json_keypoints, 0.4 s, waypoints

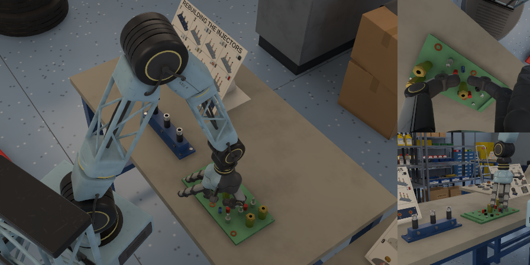R 403 -198 73, -1 2 -100, -21 98 3, 13, tips 0 -19 158, 30 123 158, 0 17 161, -30 125 157. Camera -392 -682 1434, 54 39 -74, 58 -81 0
{"arm": {"points": [403.8, -201.1, 193.0, 406.3, -214.4, 72.6, 399.2, -182.1, 73.4], "thumb": [0.0, -19.3, 158.0], "index": [30.3, 123.5, 158.1], "middle": [0.0, 17.1, 160.5], "ring": [-30.3, 124.8, 156.8]}}

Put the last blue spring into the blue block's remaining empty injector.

{"arm": {"points": [404.4, -201.1, 157.3, 406.8, -214.6, 37.0, 399.7, -182.0, 37.8], "thumb": [0.0, -19.6, 158.0], "index": [30.3, 125.1, 156.6], "middle": [0.0, 16.6, 160.4], "ring": [-30.3, 124.3, 156.4]}}
